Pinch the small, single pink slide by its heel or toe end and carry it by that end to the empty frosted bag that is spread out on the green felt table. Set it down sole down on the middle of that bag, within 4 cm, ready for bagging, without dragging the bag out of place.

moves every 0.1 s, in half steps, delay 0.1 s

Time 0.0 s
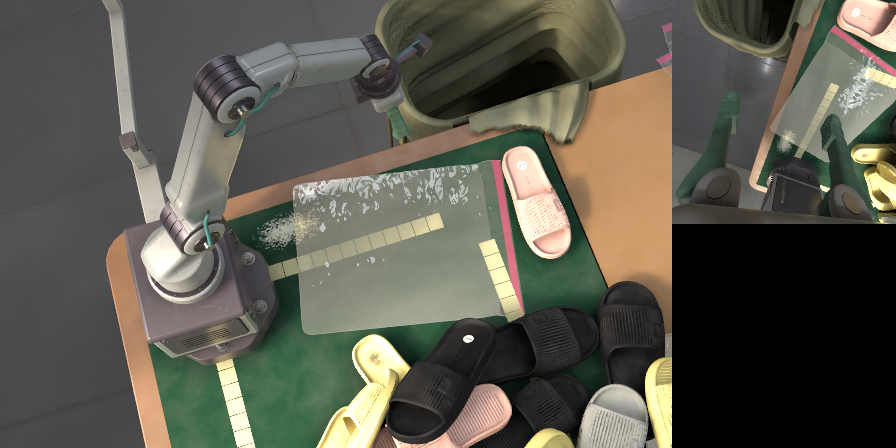C569 R490838427509598519535515407100

hold
R503502501498502496500
R507506501496504493500
R516514500492510489500
R528522501488516482500
R536528504487520475500
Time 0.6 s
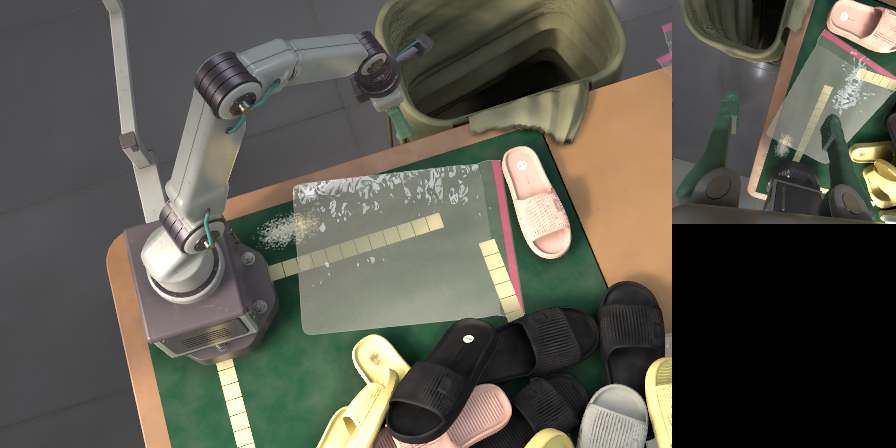C569 R492840427517598514531508405100

R541532505488522473500
R547538507492524472500
R551542507495528473500
R553544506496530475500
R556546507498530474500
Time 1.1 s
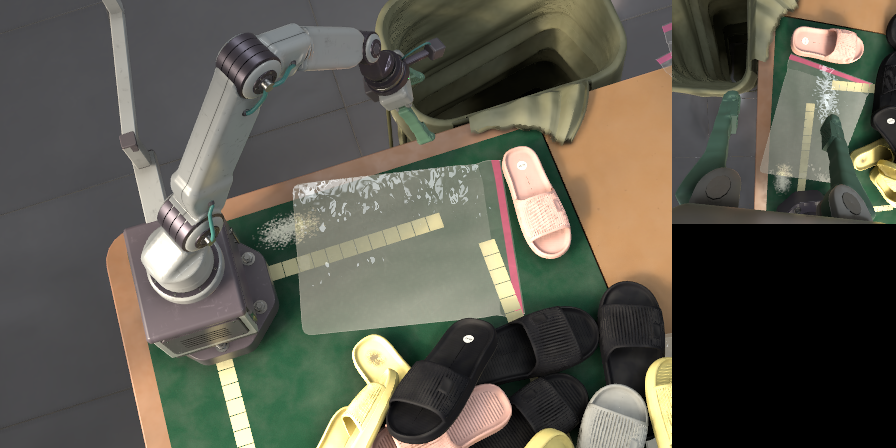C569 R506851429543590497505494400100

R556546504498528474500
R556546502497528472500
R555544500494526472500
R555544500493526470500
R554544499495524469500
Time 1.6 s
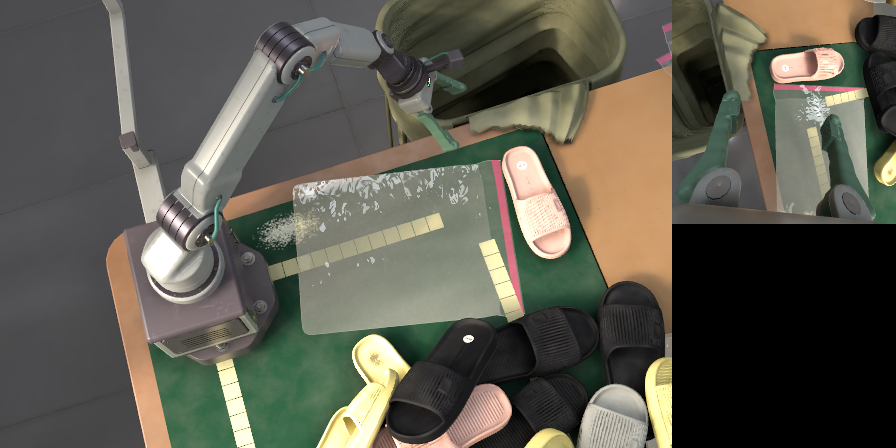C569 R521864430561577480478491403100

R552544495495522469500
R553546492494522467500
R552548491495524469500
R551548489496524471500
R549548485496526475500
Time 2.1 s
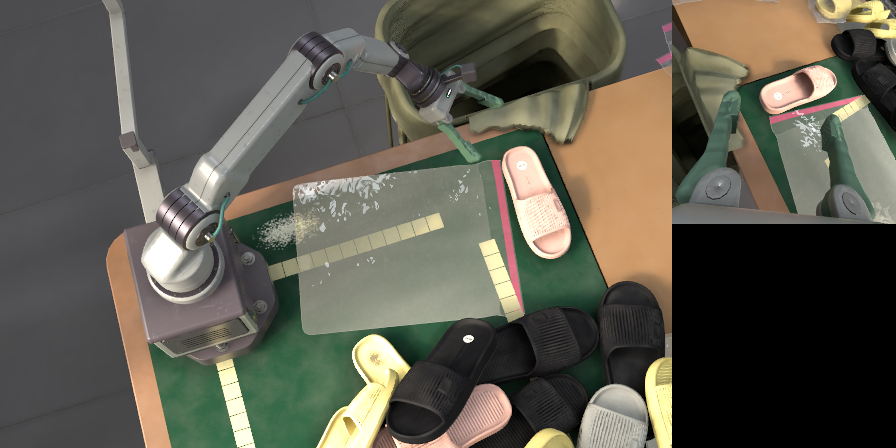C569 R535877428573556462456496410100

R540544481497524481500
R529536482499520489500
R518522488501514493500
R510512493501508497500
R504506495500504500500
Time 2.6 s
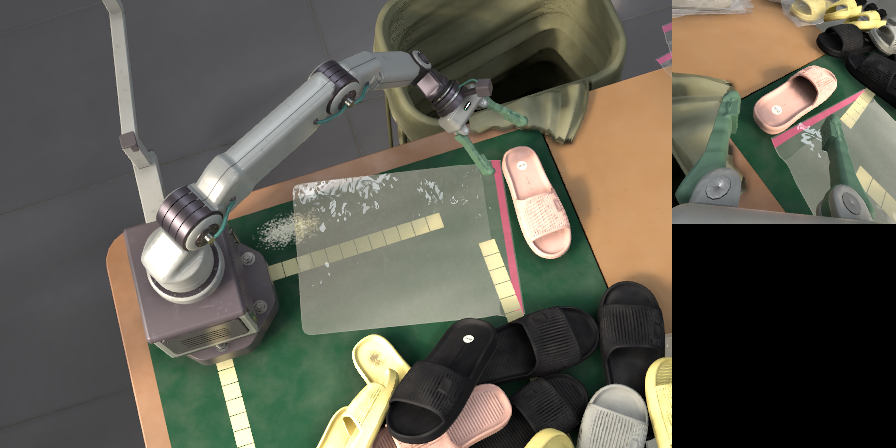C569 R542885425571548449442500419100

R503504496
hold
hold
R500500500
R506508494503502501500
R516518487504504503500
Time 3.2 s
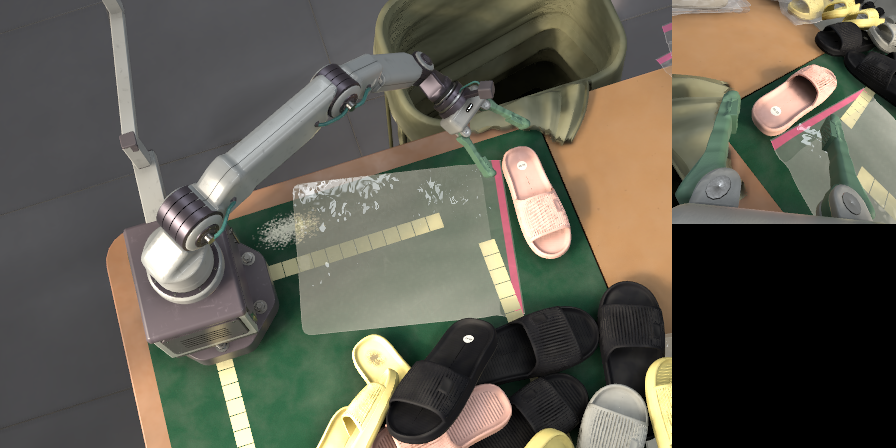C569 R543886424571549449441500419100

R527532479505506504500
R531542472505508504500
R529542473504506503500
R524534481501502502460
R517522489500500500460
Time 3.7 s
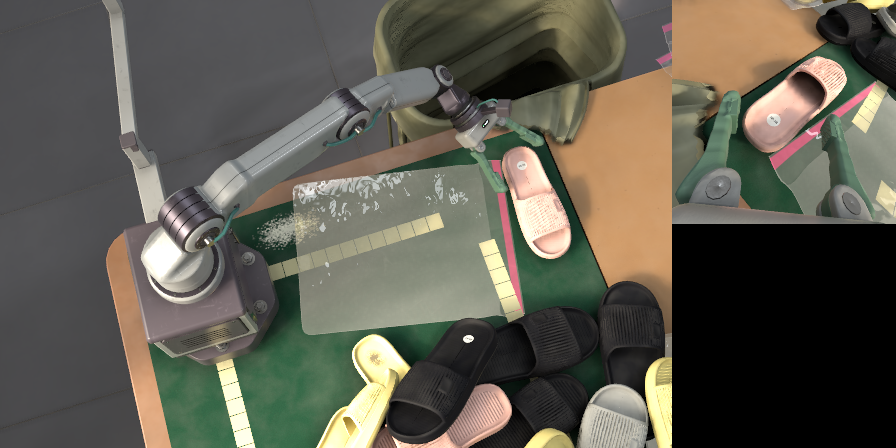C569 R550895418566553446437501423100

R509512495500498500460
R503508494500500500460
R502508495500500500490
R500508496500500500490
R500508496501500502490
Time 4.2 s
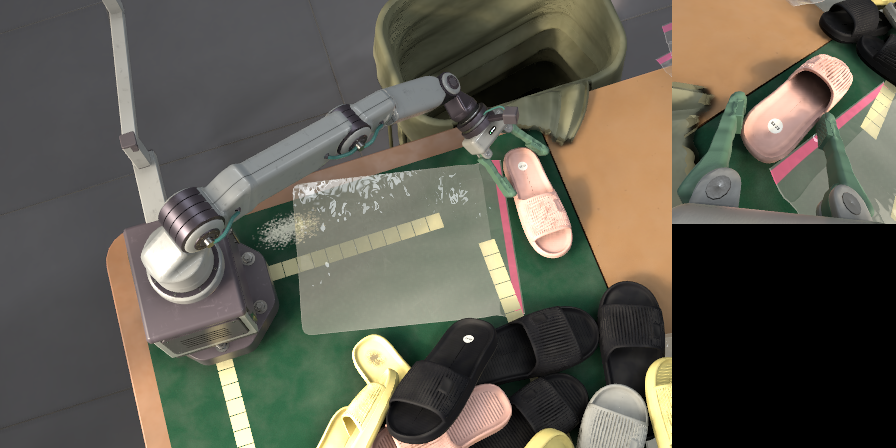C569 R552897417566552447437501422087

R500508496502500504490
R500508496502500504490
R498508496503502505490
R498506496506502508490
R499506498509502509490
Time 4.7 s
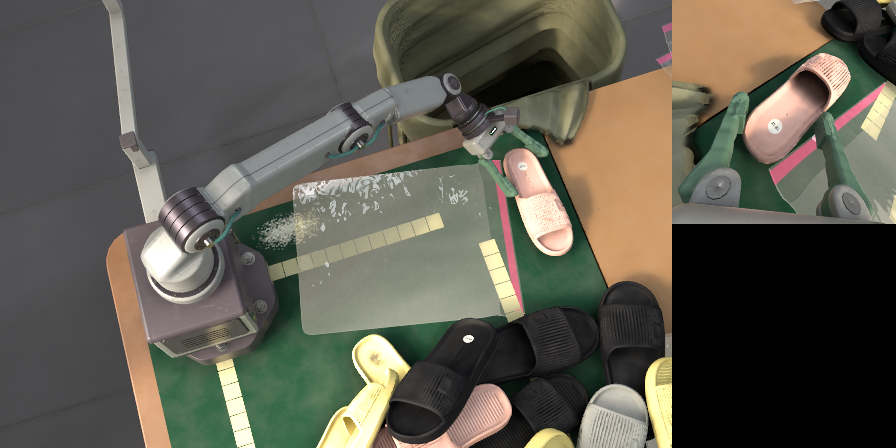C569 R552897417565555448437500422082

R499506498510502510490
R499506498510500510490
R499504498511500512490
R500504500511500512490
R500504500510500510490
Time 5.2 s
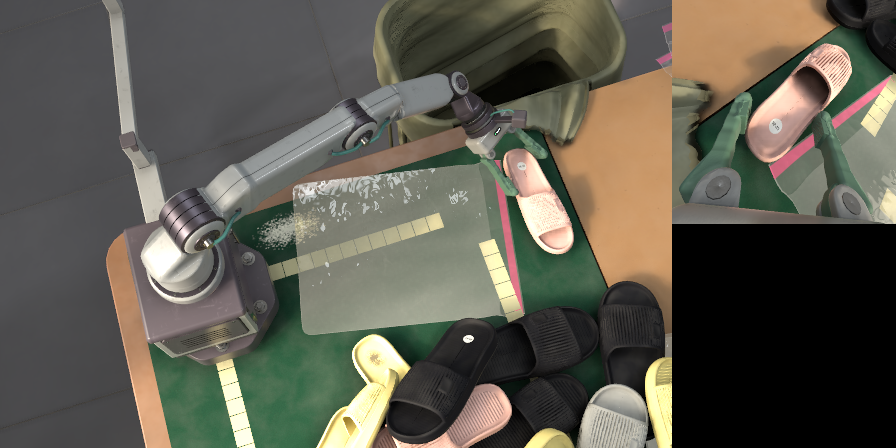C569 R551897417558566452437500423075

R502504499509498509490
R502504499508498507490
R502504499507500505490
R502504499506500503490
R502504499504498503500
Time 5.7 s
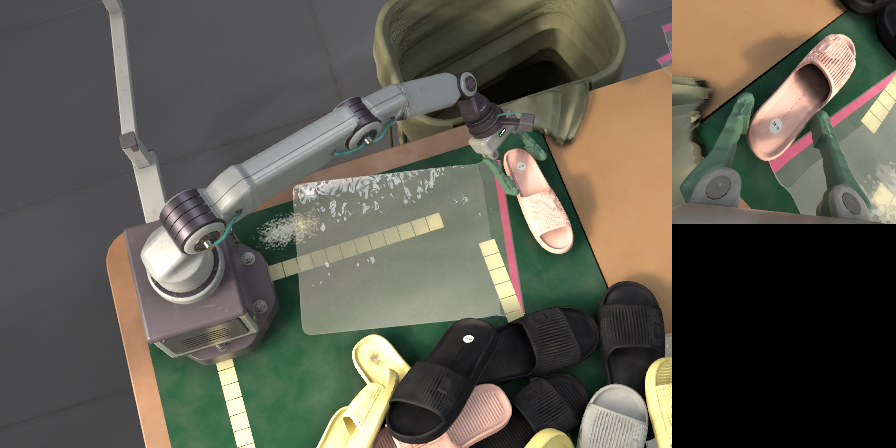C569 R551897417553572456436500423071

hold
R502506499502498499490
R502506499502500499490
R502506499502500499490
R502506499502498499490
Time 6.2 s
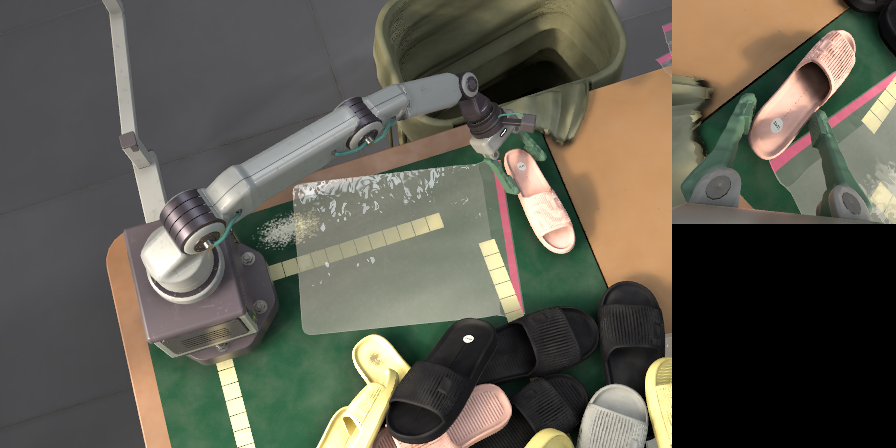C569 R551897417553573456436500423066

hold
R502506499503498501490
R502506499503500501490
R502506499502500499490
hold
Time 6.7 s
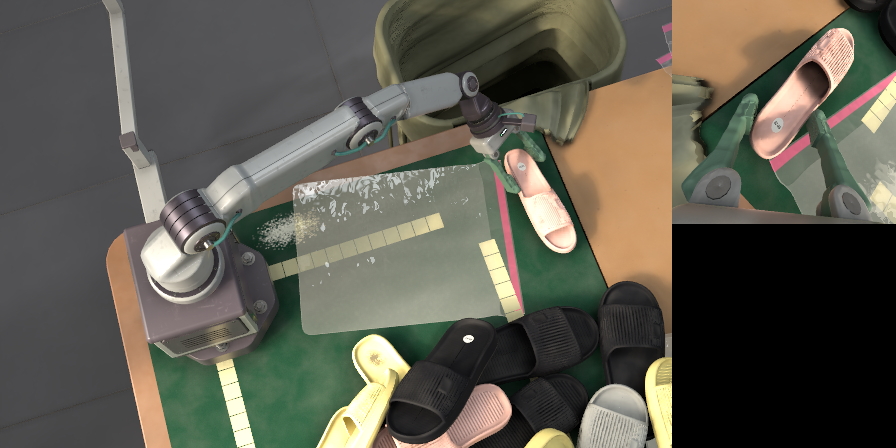C569 R551897417553573456436500423062

hold
R502496499502498499490
R501482497502498499490
R499458498502498499490
R496434500500500500490
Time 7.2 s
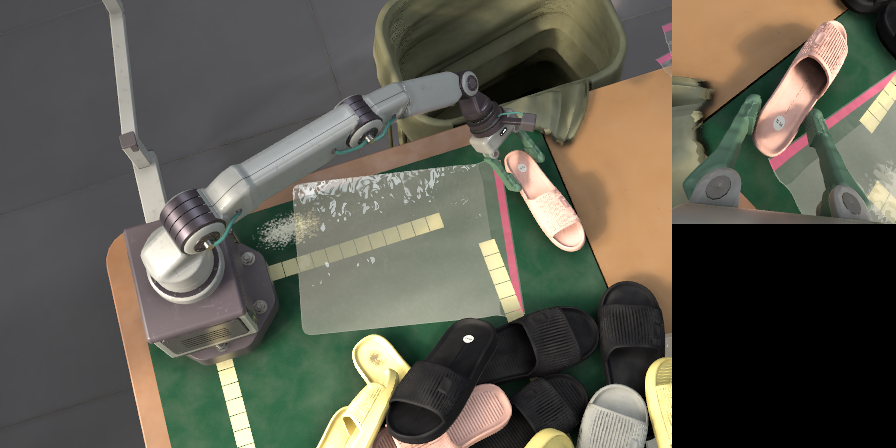C569 R551894417553573457437500422056

R488426502500500500490
R480428501
R476444502
R479462502500500500490
R485480501
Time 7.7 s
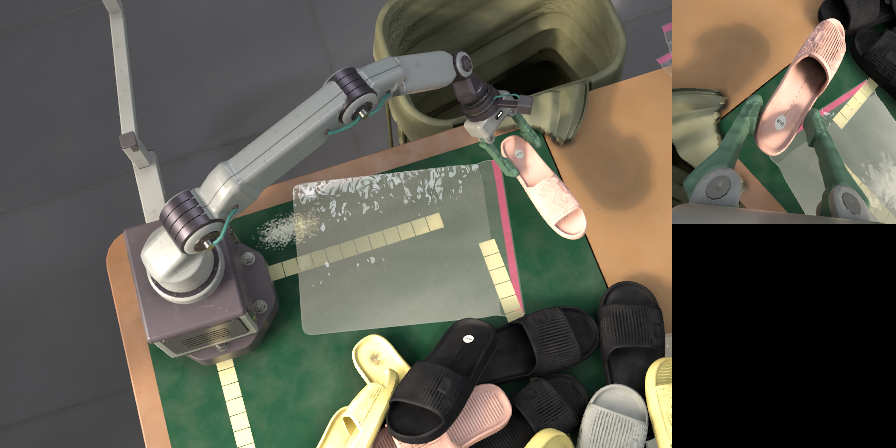C569 R546877417554573458437501422053

R489490501
hold
R500500500498502501500
hold
R499500498
